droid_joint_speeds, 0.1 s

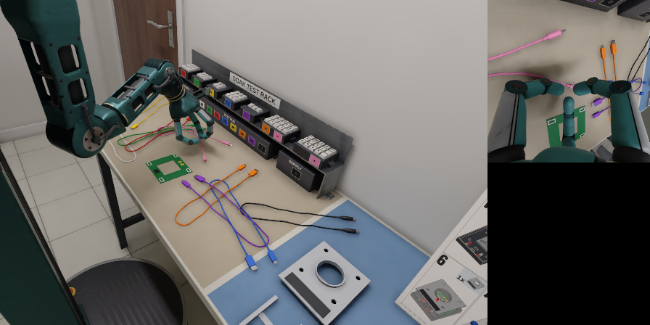R joints -23 -8 117 -6 -75 135, 404 39 47, 25 -48 -84, -57 -78 28, 17, tips 0 -17 137, 15 8 137, -15 8 137. Torso joints 715. Base. Camera -30 -603 554, 56 57 -60, 76 -64 9

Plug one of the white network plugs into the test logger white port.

[-0.15, 0.54, -0.58, -0.28, -0.02, 0.48, 0.88, 0.000, 0.000, 0.000, 0.000, 0.000, 0.000, 0.000, 0.000, 0.000, 0.000, 0.000, 0.000, 0.00]
